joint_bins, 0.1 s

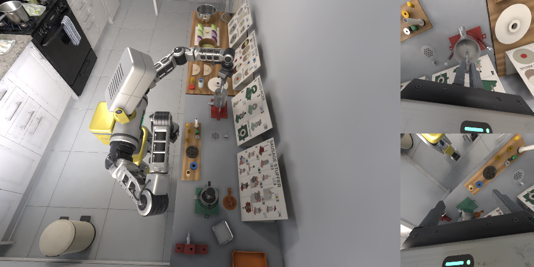R joints 121 40 -75 124 -50 103 -58, 260 -119 380, 0 0 -100, 50 87 1, 110. L joints 106 46 -96 59 96 -100 -19, 542 382 286, 0 0 -100, 53 85 0, 11. Torso joints 470. Base. Camera 396 -484 1161, 1 48 -88, 100 4 3

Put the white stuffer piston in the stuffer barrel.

128 128 128 128 128 128 128 255 128 128 128 128 128 128 128 70 128 128 128 128
